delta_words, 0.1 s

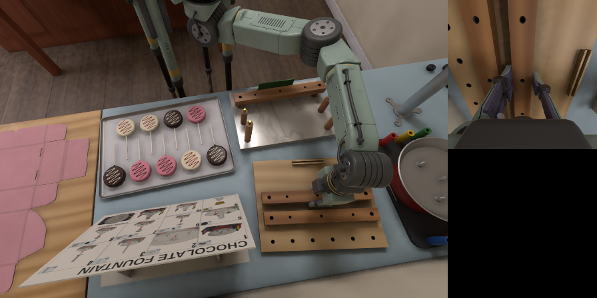R 248 648 128, 0 100 0, -3 0 100, 34. Base. Camera 694, -3 92 40, 100 4 0

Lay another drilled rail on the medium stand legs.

R left 2 up 37 away 10 ccw 1 close 34 B500500500
